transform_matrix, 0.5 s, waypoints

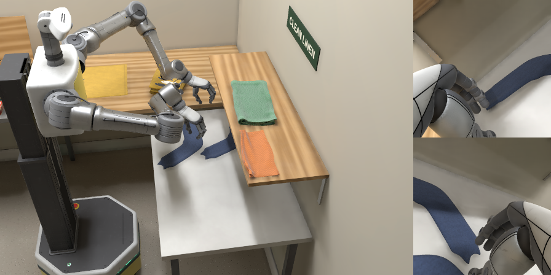R 600 20 867, 4 -3 -100, 82 -57 5, 36, tips 14 25 134, 25 77 136, 6 77 135, -11 77 132. L 683 253 877, 20 -4 -98, -96 17 -20, 35, tips 14 -25 134, 24 -76 135, 6 -76 135, -11 -77 131. Base. Camera 411 -1580 2194, 11 76 -64, 99 -15 0
right matrix: 0.574 0.818 0.043 0.600 0.819 -0.573 -0.031 0.020 0.000 0.053 -0.999 0.867; gripper: 0.036; thumb: 0.014 0.025 0.134; index: 0.025 0.077 0.136; middle: 0.006 0.077 0.135; ring: -0.011 0.077 0.132
left matrix: -0.173 -0.964 0.201 0.683 -0.985 0.169 -0.038 0.253 0.002 -0.205 -0.979 0.877; gripper: 0.035; thumb: 0.014 -0.025 0.134; index: 0.024 -0.076 0.135; middle: 0.006 -0.076 0.135; ring: -0.011 -0.077 0.131
base: 0.000 0.000 0.000

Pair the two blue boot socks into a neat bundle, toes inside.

right matrix: 0.763 0.646 0.028 0.668 0.646 -0.763 -0.025 -0.005 0.005 0.037 -0.999 0.805
left matrix: -0.213 -0.971 0.107 0.818 -0.977 0.213 -0.011 0.239 -0.013 -0.107 -0.994 0.804; thumb: 0.015 -0.024 0.134; index: 0.024 -0.077 0.135
